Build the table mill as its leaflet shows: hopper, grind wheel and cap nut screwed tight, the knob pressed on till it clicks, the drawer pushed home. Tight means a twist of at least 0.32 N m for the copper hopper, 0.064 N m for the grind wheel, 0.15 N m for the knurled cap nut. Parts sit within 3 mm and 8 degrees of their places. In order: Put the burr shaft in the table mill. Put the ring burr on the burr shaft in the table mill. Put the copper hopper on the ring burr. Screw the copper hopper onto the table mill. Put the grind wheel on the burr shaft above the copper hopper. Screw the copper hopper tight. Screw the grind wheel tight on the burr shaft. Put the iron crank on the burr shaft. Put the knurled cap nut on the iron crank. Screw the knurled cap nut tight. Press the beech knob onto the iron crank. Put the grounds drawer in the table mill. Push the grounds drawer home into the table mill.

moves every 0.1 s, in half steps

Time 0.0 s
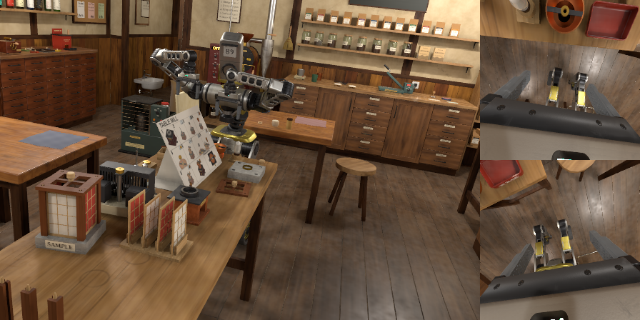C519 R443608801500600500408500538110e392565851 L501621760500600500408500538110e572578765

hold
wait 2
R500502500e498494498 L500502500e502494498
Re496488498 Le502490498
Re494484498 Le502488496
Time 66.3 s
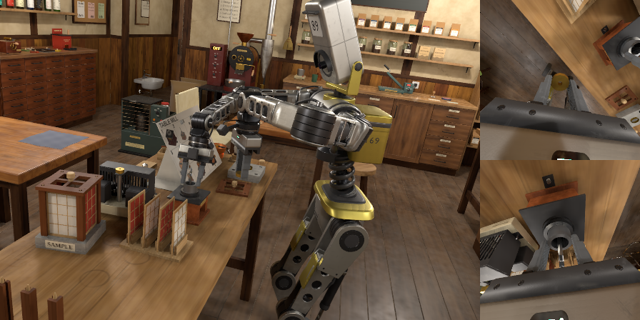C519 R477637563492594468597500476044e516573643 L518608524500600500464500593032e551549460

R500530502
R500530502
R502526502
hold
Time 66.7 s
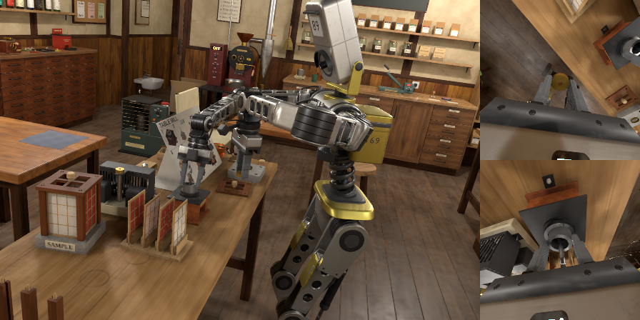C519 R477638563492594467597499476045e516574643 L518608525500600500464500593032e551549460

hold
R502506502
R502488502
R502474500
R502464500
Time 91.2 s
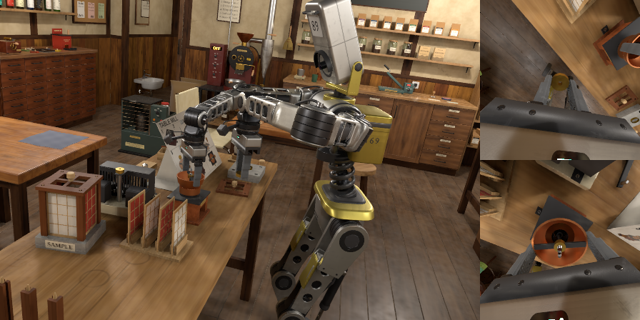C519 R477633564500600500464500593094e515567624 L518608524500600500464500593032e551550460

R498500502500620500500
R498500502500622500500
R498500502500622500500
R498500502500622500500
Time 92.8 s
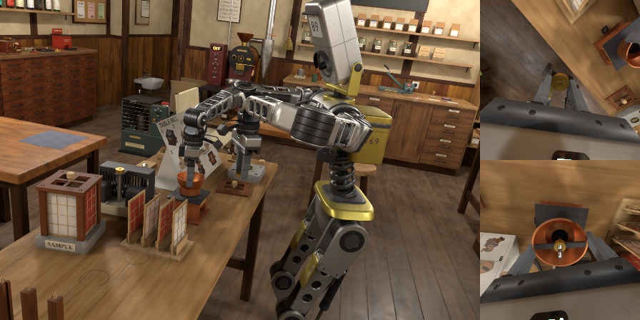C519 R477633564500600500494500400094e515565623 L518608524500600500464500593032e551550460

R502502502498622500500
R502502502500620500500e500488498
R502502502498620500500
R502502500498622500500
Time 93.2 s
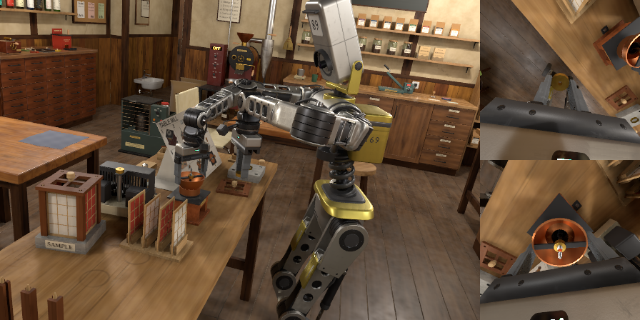C519 R477633564500600500419500442094e515563623 L518608524500600500464500593032e551549460

R500502500500622500500
R500502500500620500500
R500502500500612500500
R500502500500576500500
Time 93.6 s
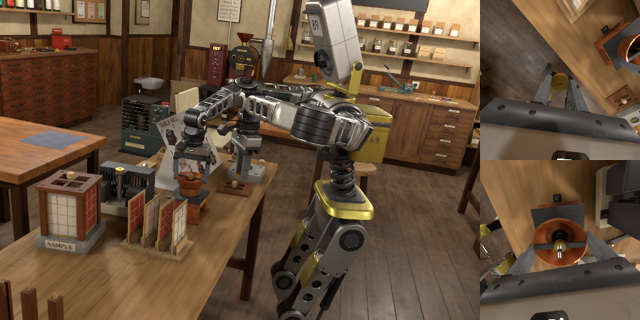C519 R477633564500600500402500521094e515562623 L518608525500600500464500593032e551549460

R500502500500534500516
R500502500500510500500
R500500500
hold
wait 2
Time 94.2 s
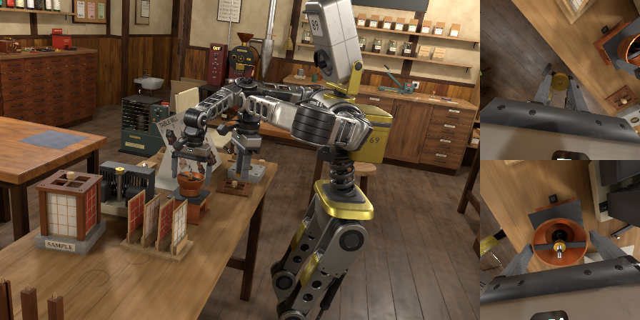C519 R477634564500600500404500529110e515561623 L518608524500600500464500593032e551549460

R500500500500458500500
R500500500500414500500
R500500500500398500500
R500498500500398500500
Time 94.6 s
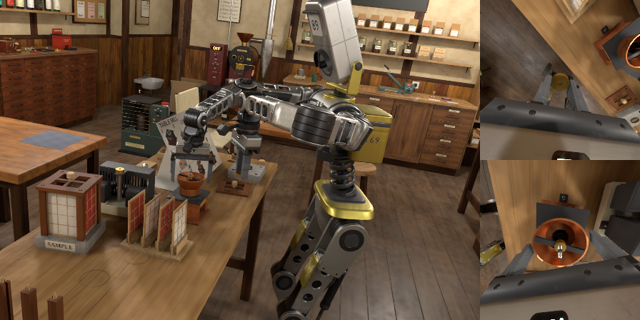C519 R477634564500600500402500480110e515562623 L518608524500600500464500593032e551549460

R500498500500396500500
R500500500500396500500
R500502500500396500500
R500500500500396500500
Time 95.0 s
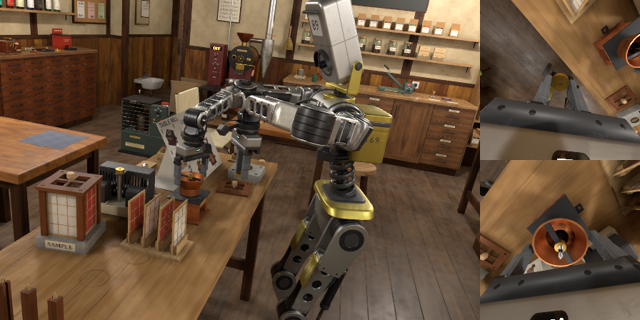C519 R477633564500600500443500418110e515564623 L518608524500600500464500593032e551549460

R500500500500396500500
R500500500500404500493
R500500500498440500500
R498500500498478500493
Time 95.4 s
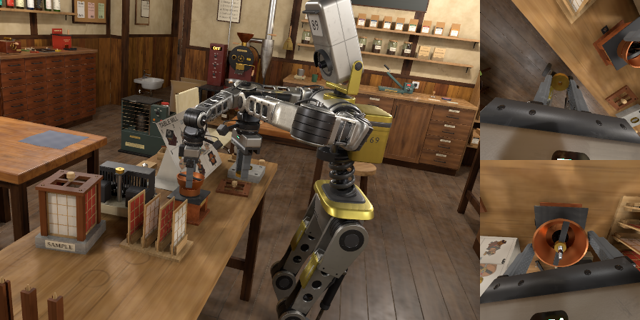C519 R477633564501600500501500400103e515565624 L518608524500600500464500593032e551549460

hold
R500500502502500502493
hold
R500500502500508500500
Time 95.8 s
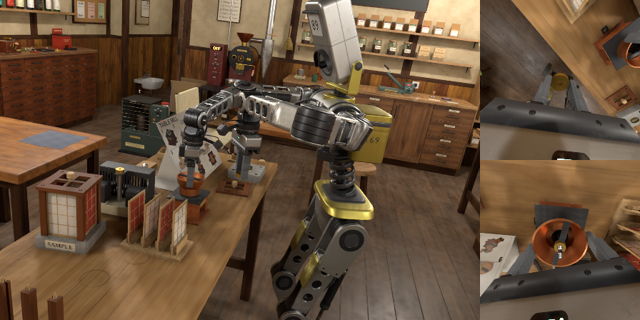C519 R477633564500600499506499400095e515565624 L518608524500600500464500593032e551549460

R500500502502542500500
R500500502502576500500
R500500502500594500500
R500502502500598500500
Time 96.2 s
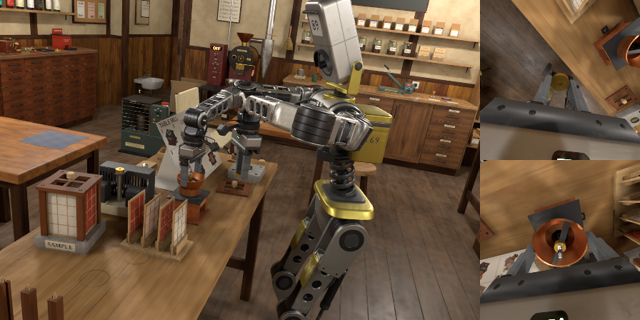C519 R477633564500600500460499408095e515564624 L518608524500600500464500593032e551549460

R500502502500598498500
R500502502500598498500
R500502502500598500500e500490496
R500502502502592500500
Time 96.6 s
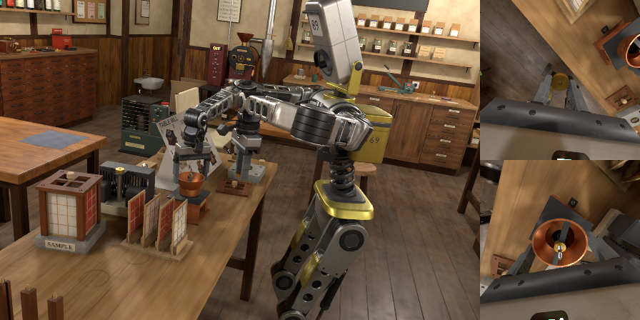C519 R477634564500600499414499449095e515563624 L518608524500600500464500593032e551549460

R500502502502560500500
hold
hold
hold
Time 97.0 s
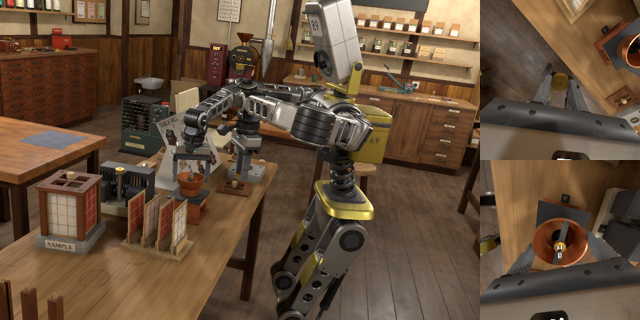C519 R477634564500600500402500480095e515562623 L518608524500600500464500593032e551549460

R500502500500504500515
hold
hold
hold
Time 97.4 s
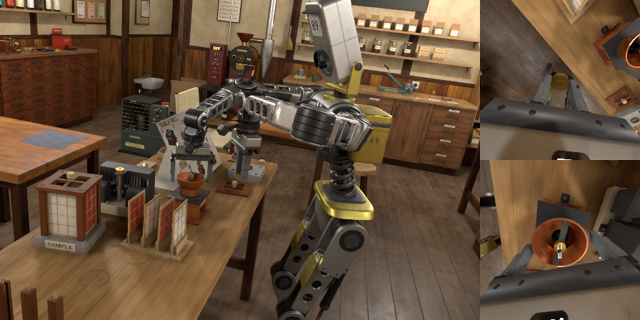C519 R477634564500600500402500482110e515562623 L518608524500600500464500593032e551549460

hold
hold
R500476500 L489500513500462500500
R500450500 L476500524500422500500
R502424506 L470500530500406500500e468482530
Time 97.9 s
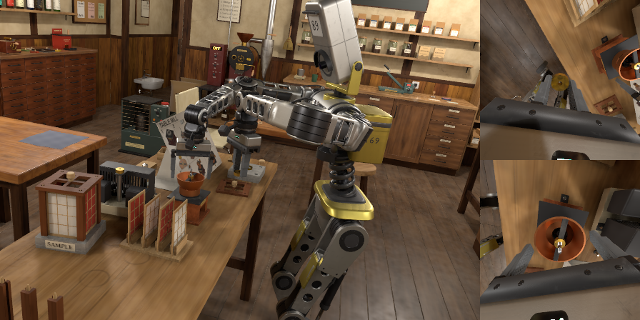C519 R477629564499600500402499482110e515560624 L516608527500600499440500580032e548549463

R507416520 L470500530500404500500
R522438555500498498500 L470498530500402502500
R534472590500496498500 L470500530502402502500
R542498609500496500500 L470500530502402500500e476486530
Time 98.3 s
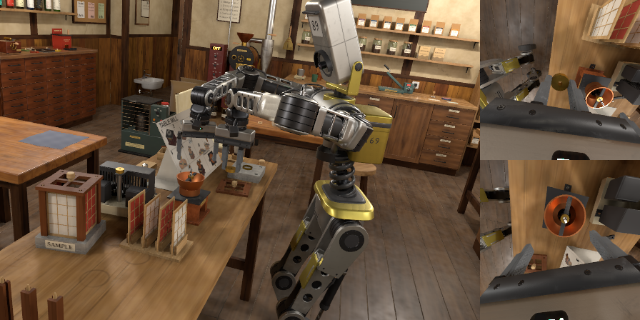C519 R481616575500600500402500480110e516551637 L509608533500600500402500521032e541546469

R544510611500496500500 L470500530500402500500e474482534
R544514611500496498500 L470498528500404500500e474484536
R542516609500496498500 L470500530500404502500e476486536
R539516602502496498500 L470502530500402502500e478488536
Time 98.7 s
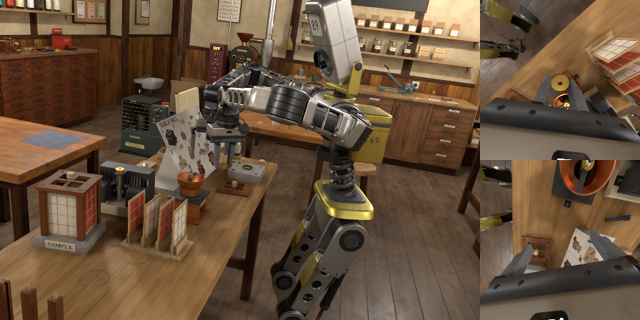C519 R490618598499600499403499478110e523550662 L503608540500600500413500451032e536542477

R536514592502496498500 L470502530500402500500e478490536
R527512570 L470502528502402500500e480488535
R517508547500498500500 L470504528500404500500
R509504521 L470504528500404500500
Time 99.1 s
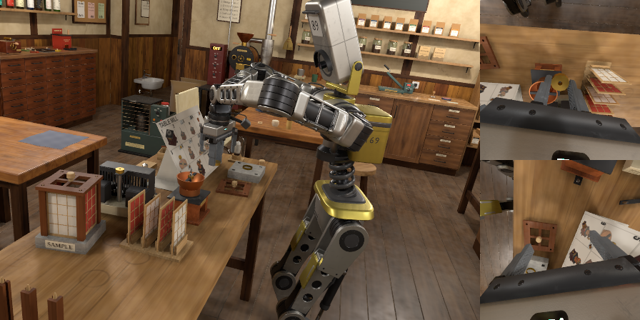C519 R497621613500600499403500476110e531551675 L496609546500600500467500406032e531540485

L470506528500402500500
L470508528500402500500
R500500500 L470508530500402500500
L470508530500404502500e487490543
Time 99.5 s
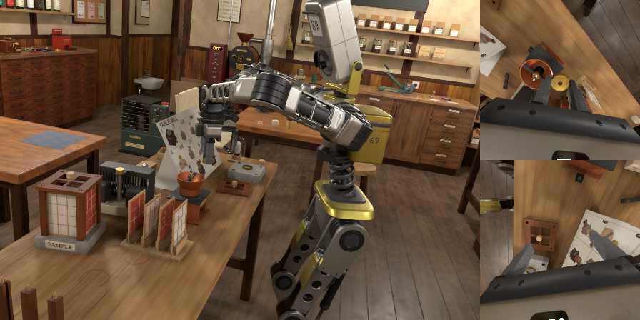C519 R497621614500600500403500476110e531551676 L490610552500600500537500407032e527539493

L472510528500404502500e489488543
L472512526500402500500
L472514526500402500500
L472518528500404500500
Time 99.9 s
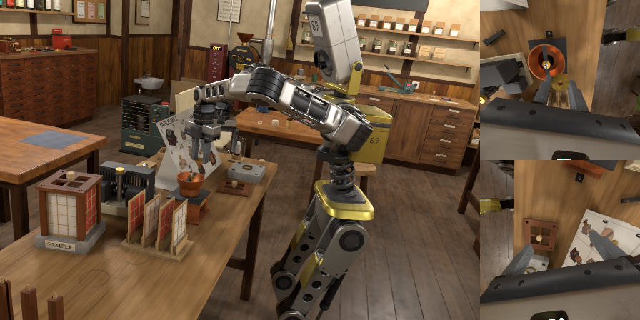C519 R497621614500600500403500476110e531551676 L484612557500600500585500447032e525538502

L474520526500404500500
L478520524502408500500
L479518519500418502500
L487512513500450500500
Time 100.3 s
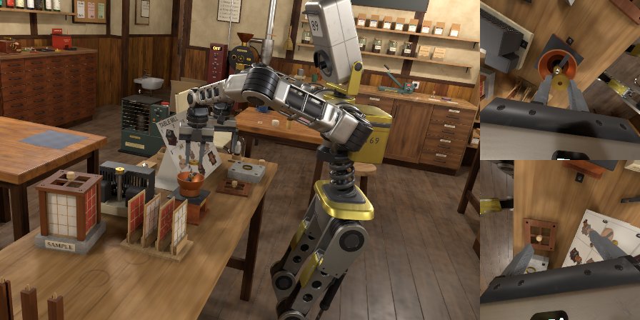C519 R497621614500600500403500476110e531551676 L479617563500600500598500520032e523539511

L496504504500482500500
L500500500
hold
L500502500
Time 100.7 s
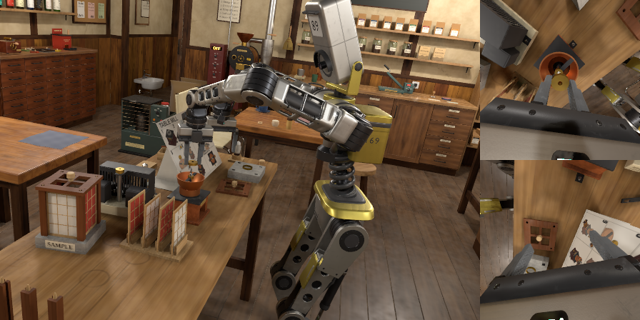C519 R497621614500600500403500476110e531551676 L478618564500600500596500528032e522540512

L498516498
L496530496
L498534498
L500528498
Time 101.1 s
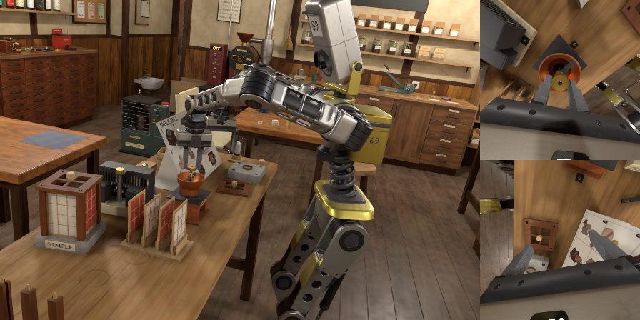C519 R497621614500600500403500476110e531551676 L477622564500600500596500527032e521542512

L500524500
L500520500
L500512500
hold
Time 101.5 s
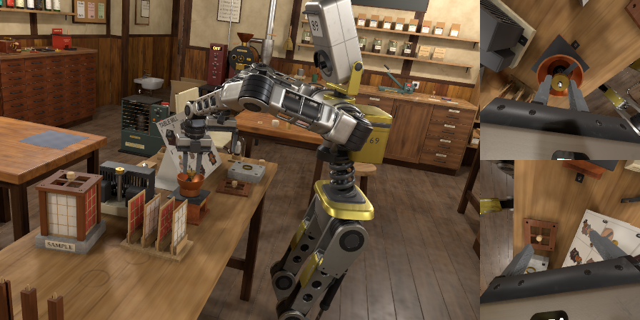C519 R497621614500600500403500476110e531551676 L477626563500600500596500527032e521544512

hold
L500506500500548500500
L500506500500596500500
L500506500500618500500
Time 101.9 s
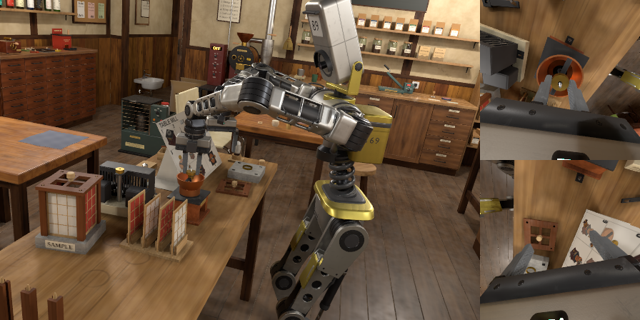C519 R497621614500600500403500476110e531551676 L477626563500600500600500494032e520546511

L500506500500620500500
L500506500500620500500
L500506500500620500500e498514494
L500506500500620500500
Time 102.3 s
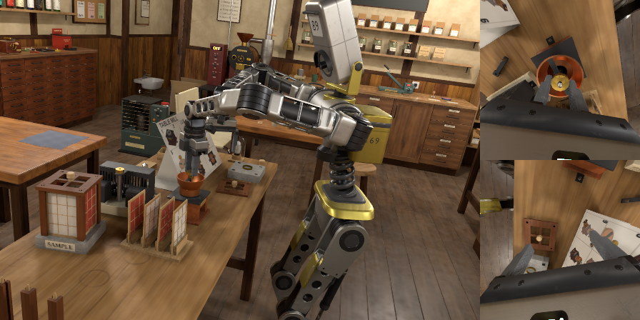C519 R497621614500600500403500476110e531551676 L477626564500600500550500414032e520549509

L500506500500620500500
L500506500500620500500
L500506500500620500500
L502506500500620500500
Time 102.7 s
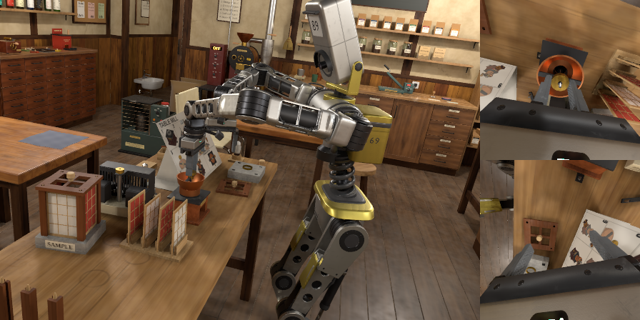C519 R497621614500600500403500476110e531551676 L477626564500600500477500403032e519552508

L502506500500620500500
L502506500500620500500
L500506500500620500500e498510500
L500506500500620500500
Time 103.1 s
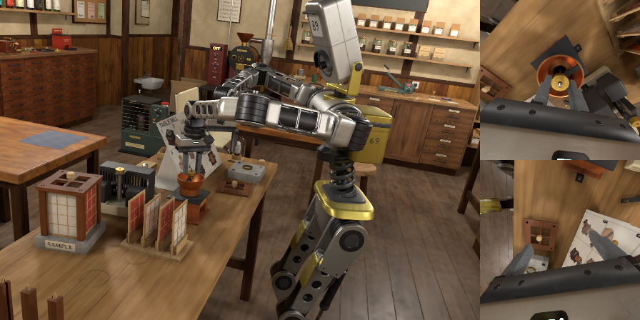C519 R497621614500600500403500476110e531551676 L477626564500600500406500465032e519555508

L500506500500620500500
L500506498500620500500
L500506498500620500500
L500506498500620500500
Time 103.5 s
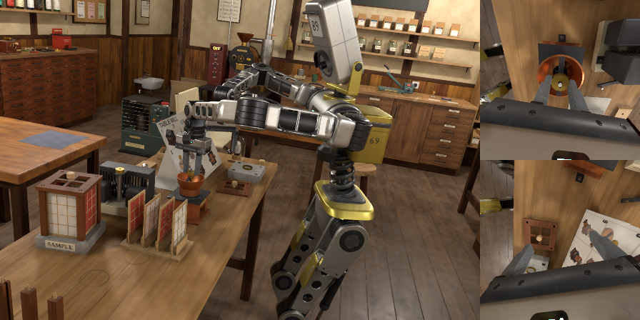C519 R497621614500600500403500476110e531551676 L477626564500600500408500540032e519557507

L500506500500620500500e500506498
L500506500500620500500
L500506500500620502500
L500506498500620502500
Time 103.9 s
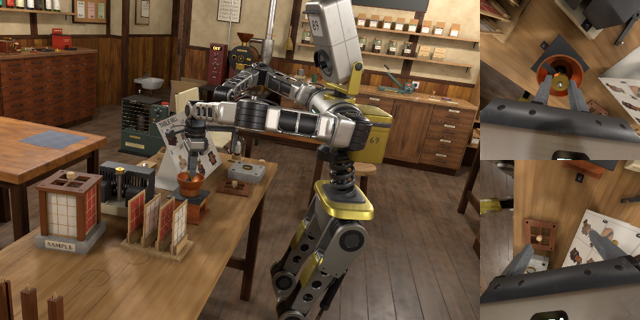C519 R497621614500600500403500476110e531551676 L477627564500600500472500596032e519558506

L500506500500620500500
L500506500500620500500
L500506500500612500500
L500506500500576500500
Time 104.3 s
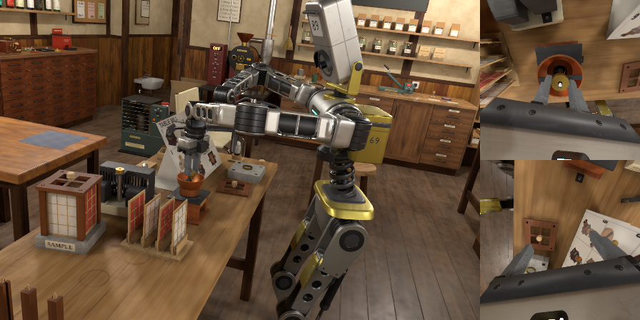C519 R497621614500600500403500476110e531551676 L477627563499600500554500584032e519560505

L500506500500534500512
L500504500500510500500
hold
hold
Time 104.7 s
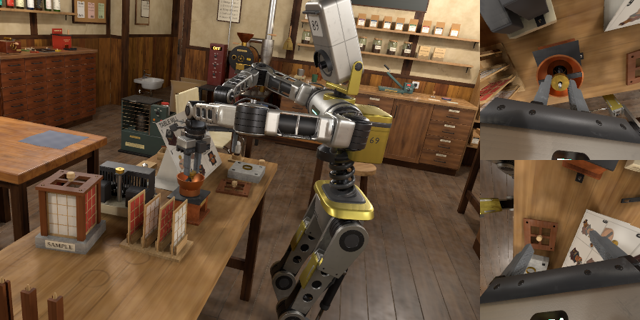C519 R497621614500600500403500476110e531551676 L477627564499600500566501575034e519560505

hold
hold
L500498500
hold
hold
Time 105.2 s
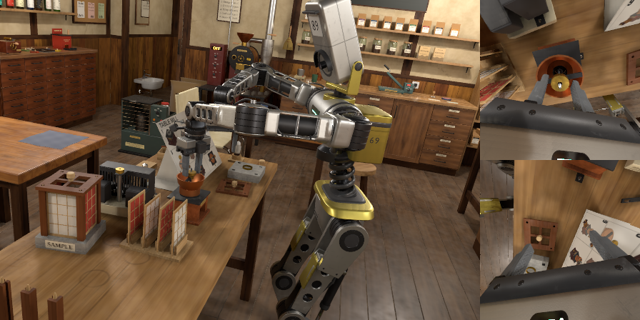C519 R497621614500600500403500476110e531551676 L477627563499600500566500575044e519561505

hold
L500500500500452500500e500492502
L500500500500402500500
L500500500500382500500
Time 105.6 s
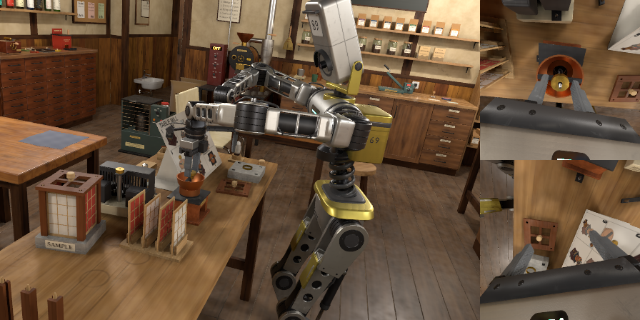C519 R497621614500600500403500476110e531551676 L477627564499600500526501597044e519560506

L500498500500380500500
L500498500500380500500e500490504
L500500500502380500500
L500500500502380500500
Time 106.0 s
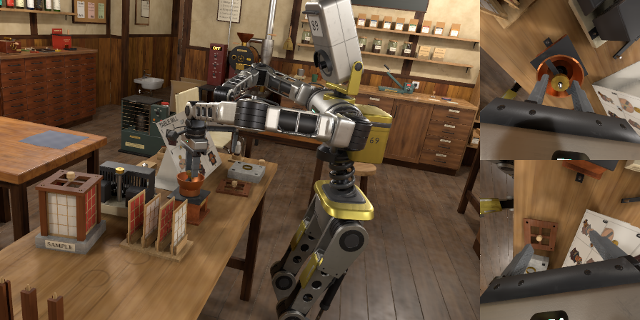C519 R497621614500600500403500476110e531551676 L477627564500600500442500581044e519558506

L500498500500380500500
L500500500500380500500e500484506
L500500500500380500500
L500500500500380500500
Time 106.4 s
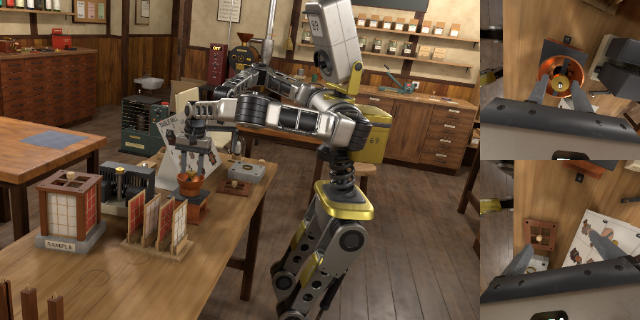C519 R497621614500600500403500476110e531551676 L477627563500600499400500506044e519556507

L500500500500380500500
L500500500500380500500
L500500500500380500500
L500500500500380500500
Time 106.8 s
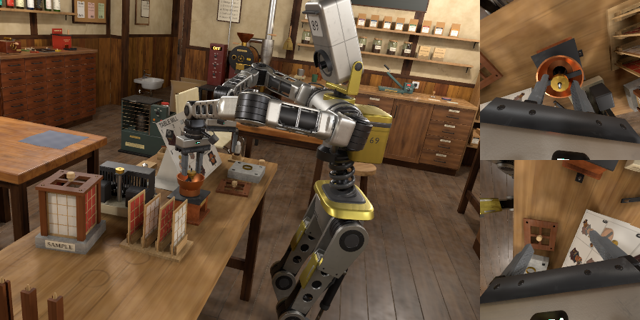C519 R497621614500600500403500476110e531551676 L477627563500600500432500427044e519554508

L500500502500380500500
L500500500500380500500e502482506
L500500500500380500500
L500500500500380500500
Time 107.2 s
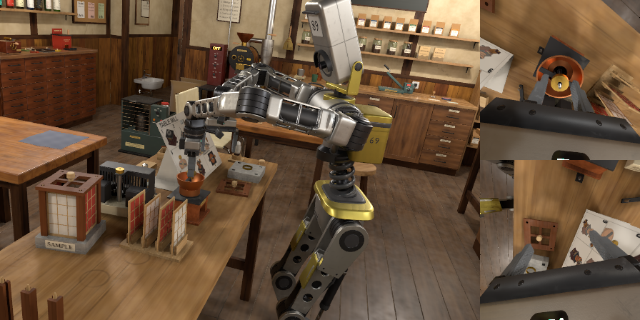C519 R497621614500600500403500476110e531551676 L477627564500600500514500401044e520551509

L500500500500380500500
L500500500500380500500
L500500500500380500500
L500500500500380500500
